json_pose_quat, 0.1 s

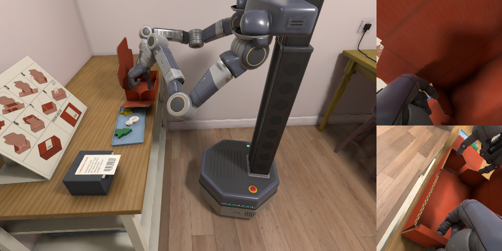R 575 -106 788, 6 -14 -99, -7 99 -14, 4, tips 14 31 125, 17 52 121, 7 48 64, -10 44 55, -22 42 51. L 545 94 836, -2 -2 -100, -99 -17 3, 45, tips 18 -6 125, 14 -89 125, 7 -44 74, -10 -40 66, -22 -39 60. Base. Camera 176 931 1310, 13 -77 -63, -99 -15 -2
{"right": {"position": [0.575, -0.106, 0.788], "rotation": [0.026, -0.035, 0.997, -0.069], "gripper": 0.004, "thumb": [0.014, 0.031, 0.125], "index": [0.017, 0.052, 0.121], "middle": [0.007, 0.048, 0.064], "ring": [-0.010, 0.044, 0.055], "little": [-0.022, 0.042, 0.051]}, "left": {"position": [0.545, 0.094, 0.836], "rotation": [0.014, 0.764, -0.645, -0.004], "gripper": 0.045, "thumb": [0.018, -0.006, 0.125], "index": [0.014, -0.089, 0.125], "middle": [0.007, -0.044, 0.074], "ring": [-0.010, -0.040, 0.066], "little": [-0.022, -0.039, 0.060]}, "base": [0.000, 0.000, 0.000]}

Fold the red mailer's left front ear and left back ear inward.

{"right": {"position": [0.575, -0.107, 0.785], "rotation": [0.020, -0.030, 0.998, -0.057], "gripper": 0.000, "thumb": [0.016, 0.051, 0.119], "middle": [0.007, 0.045, 0.063], "ring": [-0.010, 0.044, 0.056], "little": [-0.022, 0.042, 0.052]}, "left": {"position": [0.544, 0.094, 0.833], "rotation": [0.014, 0.765, -0.644, -0.005], "gripper": 0.048, "thumb": [0.015, -0.003, 0.124], "ring": [-0.010, -0.040, 0.065], "little": [-0.021, -0.038, 0.059]}}
